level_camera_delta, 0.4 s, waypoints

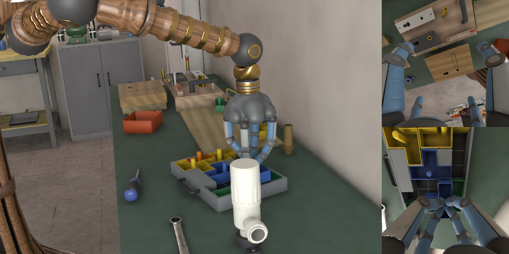R 120 466 1111, 1 100 -1, 94 -1 -33, 7, tips 0 -13 178, 13 0 178, 0 13 179, -14 0 178. L -190 226 2079, 0 100 0, 59 0 -81, 195, tips 0 110 179, 110 0 179, 0 -110 179, -110 0 179. Base. Camera 551, -3 31 95, 100 8 0

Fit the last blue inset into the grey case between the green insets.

R502521499500500500493t500520487i472500480m501470480r528500481 L500500500500500500500 B500500500
